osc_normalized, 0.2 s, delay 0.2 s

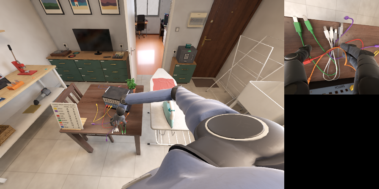R 715 -123 794, 17 23 -96, 55 79 29, 94, tips 0 -75 179, 15 35 177, -15 47 178. Base. Camera 126 -51 1731, 61 -39 -69, -54 -84 0

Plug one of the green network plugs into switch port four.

[-0.048, -0.091, -0.005, 0.000, 0.000, 0.000, -0.41, 0.000, -0.116, -0.046, 0.000, 0.000, 0.000, 0.000, 0.000, 0.000, 0.000, 0.000, 0.000]
